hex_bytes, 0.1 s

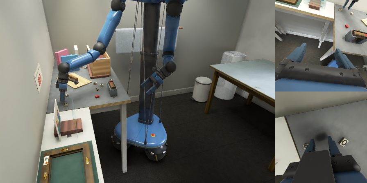R -522 675 1101, -19 98 -7, -34 0 94, 44. L 69 579 1076, -73 64 -24, -33 -3 94, 94. Base. Camera 717, 1 49 87, 100 -2 0

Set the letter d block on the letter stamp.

7DD75C7E480080080086E800800800800800800000800800800
